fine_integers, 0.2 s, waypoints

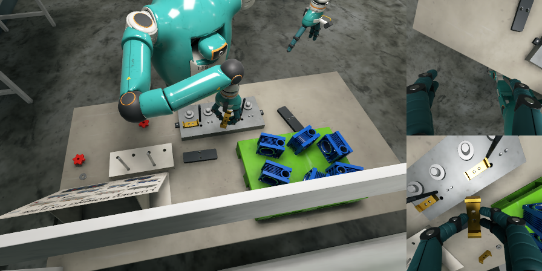R 412 -115 156, 1 1 -100, 80 60 1, 19, tips 0 -19 145, 12 17 146, -12 17 146. L 306 380 221, 0 1 -100, 1 -100 -1, 126, tips 0 75 145, 12 -74 147, -12 -74 147. Base. Camera 749 -436 822, -42 27 -87, 56 83 -1
41196,-11451,15602,13958,28064,159,1879,0,-1905,14467,1152,1698,14600,-1151,1671,14604,30579,37962,22105,-31352,-82,17,12610,0,7514,14544,1152,-7405,14655,-1152,-7406,14654,0,0,0

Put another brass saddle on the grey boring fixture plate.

41161,-7924,18663,16124,26877,148,392,0,-501,13943,1152,665,14198,-1152,549,14213,30562,37982,22087,-31358,-86,17,12610,0,7515,14544,1151,-7406,14655,-1152,-7406,14655,-1,0,0
